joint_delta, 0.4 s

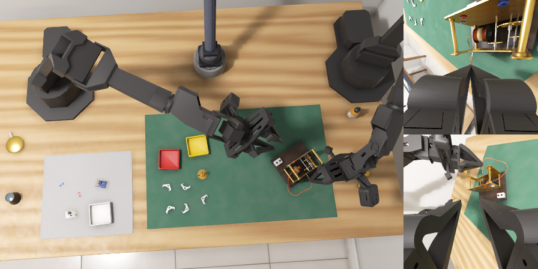R joints 63 32 67 29 33 -155, 315 139 177, 10 78 -61, 38 -60 -70, 28. L joints 20 3 122 42 38 12, 403 252 85, 21 -52 -83, -29 77 -56, 0. Camera 530 -54 1071, -27 1 -96, 6 100 0

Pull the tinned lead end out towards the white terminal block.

R500595419529497481491 L529481525496481585500
